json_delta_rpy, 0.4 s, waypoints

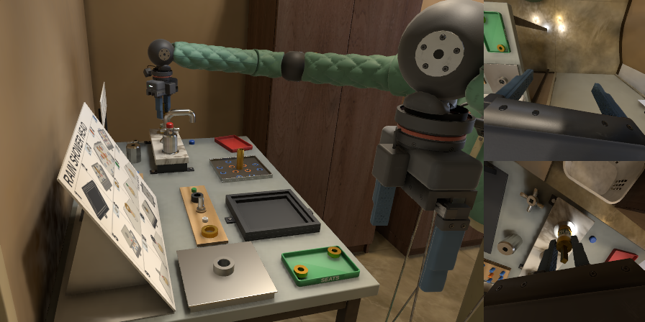R 920 -516 119, 0 0 -100, -57 -82 0, 26. L 560 468 253, 0 0 -100, 0 100 0, 110. Base. Camera 784 811 493, -10 -92 -38, -99 9 5

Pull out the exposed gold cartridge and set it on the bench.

{"right": {"position": {"x": -0.8, "y": 0.0, "z": 22.1}, "grip": 0.00}, "left": {"position": {"x": -0.5, "y": 0.4, "z": 0.0}, "rotation": {"roll": 0.0, "pitch": -0.1, "yaw": 0.0}}}
